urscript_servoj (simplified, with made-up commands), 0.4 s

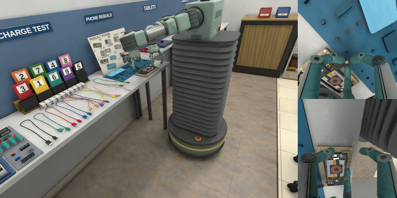R joints 79 -7 -95 95 -127 103 96, 337 138 848, -12 1 -99, -89 43 11, 71, tips 0 -44 147, 38 22 146, -37 21 146. L joints 73 53 -86 115 -138 98 27, 457 260 837, 10 -2 -100, 99 -8 10, 16, tips 0 16 132, 14 -7 132, -14 -7 132. Torso joints 349. Base. Camera -328 1200 1310, 49 -68 -54, -84 -54 -8
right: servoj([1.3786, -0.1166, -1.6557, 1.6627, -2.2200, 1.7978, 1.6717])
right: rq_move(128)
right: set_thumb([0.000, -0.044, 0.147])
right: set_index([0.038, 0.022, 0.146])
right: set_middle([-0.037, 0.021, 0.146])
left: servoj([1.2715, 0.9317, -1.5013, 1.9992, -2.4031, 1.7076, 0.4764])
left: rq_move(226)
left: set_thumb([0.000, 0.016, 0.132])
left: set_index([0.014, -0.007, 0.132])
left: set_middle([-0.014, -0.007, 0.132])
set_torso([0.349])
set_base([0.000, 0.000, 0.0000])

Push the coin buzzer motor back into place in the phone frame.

right: servoj([1.2958, -0.1177, -1.5666, 1.6247, -2.1925, 1.7685, 1.6643])
right: rq_move(122)
right: set_thumb([0.000, -0.045, 0.147])
right: set_index([0.039, 0.023, 0.147])
right: set_middle([-0.038, 0.022, 0.147])
left: rq_move(253)
left: set_thumb([0.000, 0.014, 0.131])
left: set_index([0.010, -0.006, 0.130])
left: set_middle([-0.009, -0.005, 0.130])
set_base([0.000, 0.000, 0.0001])
